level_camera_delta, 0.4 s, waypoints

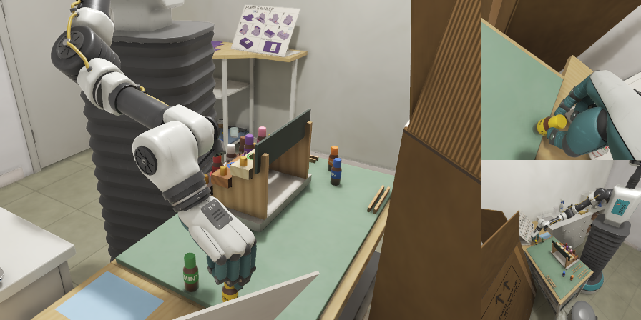R -15 439 488, 0 100 0, 83 0 -56, 7, tips 15 30 124, 15 61 125, 7 43 74, -10 40 66, -21 39 59. Base. Camera 513, 0 43 90, 100 0 0

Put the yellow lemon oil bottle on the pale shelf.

R502475505500494500493t501511497i502489497m500500495r500500496l501501495 B500500500
